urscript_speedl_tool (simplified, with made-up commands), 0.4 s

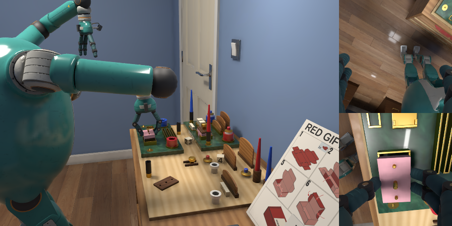R -100 428 1082, 7 100 -1, 98 -7 18, 39, tips 0 -29 145, 12 28 147, -12 28 146. L -392 124 1352, 0 100 -1, 62 -1 -78, 126, tips 0 75 145, 12 -74 147, -12 -74 147. Base. Camera 507, -1 31 95, 100 3 0

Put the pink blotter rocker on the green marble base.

right: speedl(in_tool([0.000, 0.002, 0.003, 0.07, 0.00, 0.00]), a=5)
right: rq_move(205)
right: set_thumb([0.000, 0.000, 0.000])
right: set_index([0.000, 0.000, 0.000])
right: set_middle([0.000, 0.000, 0.000])
left: speedl(in_tool([0.000, 0.000, 0.000, 0.00, 0.00, 0.00]), a=5)
left: rq_move(0)
left: set_thumb([0.000, 0.000, 0.000])
left: set_index([0.000, 0.000, 0.000])
left: set_middle([0.000, 0.000, 0.000])
set_base([0.000, 0.000, 0.000])
